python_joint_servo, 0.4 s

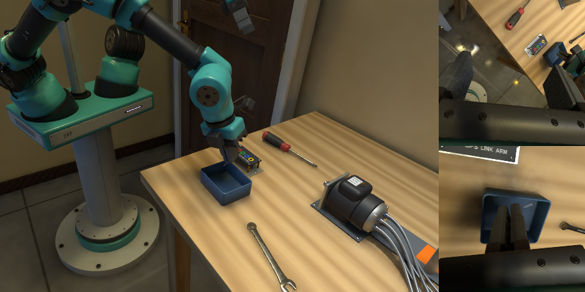R joints -18 52 80 -18 38 114, 761 -39 87, 24 22 -95, 97 5 25, 3. L joints -13 6 121 -50 28 -104, 572 260 324, 59 -4 -80, 39 -86 33, 94. Camera 1091 -557 521, -48 68 -56, 78 62 7
right.servo_j([-0.318, 0.906, 1.396, -0.310, 0.670, 1.997])
right.gripper.move(0.003)
left.servo_j([-0.224, 0.100, 2.108, -0.874, 0.496, -1.823])
left.gripper.move(0.094)

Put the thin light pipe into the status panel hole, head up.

right.servo_j([-0.322, 0.840, 1.553, -0.273, 0.345, 2.159])
right.gripper.move(0.000)
left.servo_j([-0.224, 0.100, 2.108, -0.876, 0.496, -1.822])
